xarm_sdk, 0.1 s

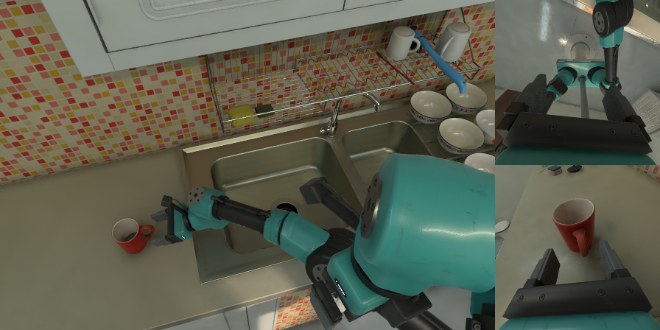R 865 207 921, 43 84 -34, 89 -46 0, 67. L 364 46 1427, 0 0 -100, -19 -98 0, 94. Camera 341 208 1838, 50 -31 -81, -57 -82 -3
right.set_servo_cartesian([864.8, 207.4, 920.9, 179.2, -70.3, 63.5])
right.set_gripper_position(609)
left.set_servo_cartesian([364.2, 45.7, 1426.5, -180.0, -0.1, -11.0])
left.set_gripper_position(850)

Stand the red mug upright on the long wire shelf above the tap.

right.set_servo_cartesian([866.7, 211.4, 916.9, 179.2, -70.3, 63.4])
